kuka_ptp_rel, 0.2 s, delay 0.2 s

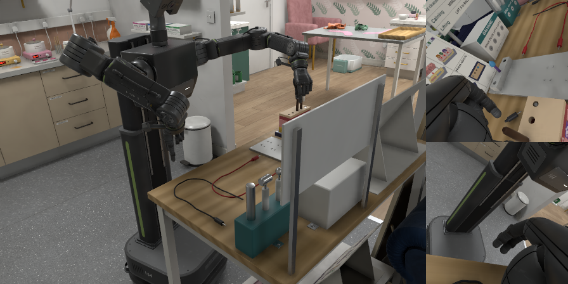R joints -26 124 4 106 149 -81 -129, 352 -351 994, 0 0 -100, -71 71 0, 64, tips 13 1 104, 20 77 105, 6 78 105, -8 34 55, -18 33 50. L joints 101 60 -100 97 110 -52 -23, 548 215 1012, 1 -4 -100, -58 82 -4, 20, tips 12 -17 104, 13 -62 106, 6 -36 62, -8 -34 55, -18 -32 50. Torso joints 700. Base. Camera 1017 -1103 1495, -51 75 -43, 84 53 -6

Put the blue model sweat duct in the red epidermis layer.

R: PTP_REL {A1 0.11, A2 -0.02, A3 -0.07, A4 0.13, A5 -0.04, A6 0.07, A7 0.06}
R: GRIP(63.7)
L: PTP_REL {A1 0.36, A2 -7.48, A3 -1.74, A4 -4.27, A5 -3.36, A6 2.40, A7 7.88}
L: GRIP(26.0)
